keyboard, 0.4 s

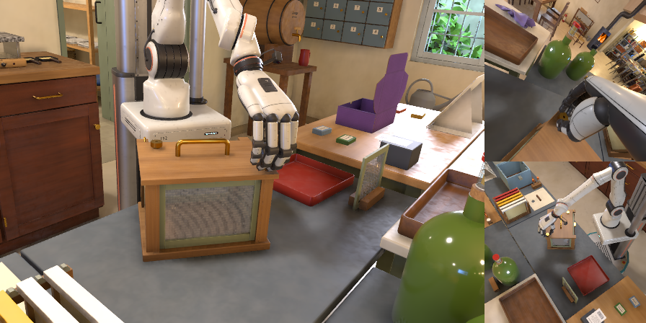R 88 332 837, -1 100 1, 58 1 -81, 17, tips 22 49 175, 30 87 178, 5 88 177, -18 84 173, -39 86 155. Base. Camera 1282, 3 38 92, 100 -8 0

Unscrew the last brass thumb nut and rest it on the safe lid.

> r1 q14 x15
